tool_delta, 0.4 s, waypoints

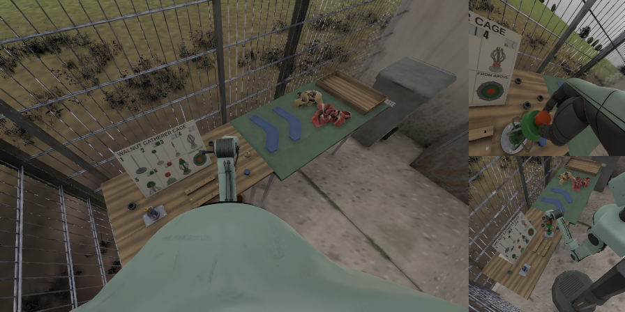R -35 707 477, 0 100 0, 12 0 99, 12, tips 16 34 148, 24 77 150, 8 54 76, -14 52 67. Base. Camera 929, 0 83 56, 100 0 0

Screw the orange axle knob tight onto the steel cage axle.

R503498499501500532488t521536486i503465485m500500500r500499501 B500500500
